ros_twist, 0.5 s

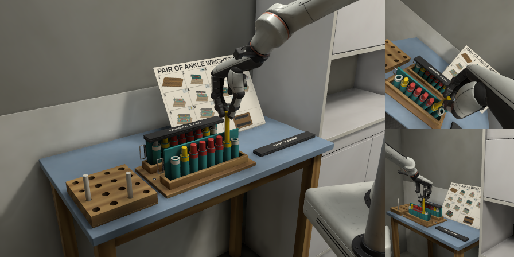R 442 313 990, 3 1 -100, 87 49 3, 5, tips 22 52 176, 34 77 178, 9 79 178, -14 61 80, -31 59 72. Base. Camera -548 593 1357, 91 -16 -38, -18 -98 -1

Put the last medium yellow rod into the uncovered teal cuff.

twist: {linear: {x: -0.002, y: -0.002, z: -0.094}, angular: {x: 0.01, y: -0.01, z: 0.00}}
gripper: {position: 0.000}
thumb: {thumb_x: 0.000, thumb_y: 0.000, thumb_z: 0.000}
index: {index_x: 0.000, index_y: 0.000, index_z: 0.000}
middle: {middle_x: 0.000, middle_y: 0.000, middle_z: 0.000}
ring: {ring_x: 0.000, ring_y: 0.000, ring_z: 0.000}
little: {little_x: 0.000, little_y: 0.000, little_z: 0.000}
cmd_vel: {linear: {x: 0.000, y: 0.000}, angular: {z: 0.000}}
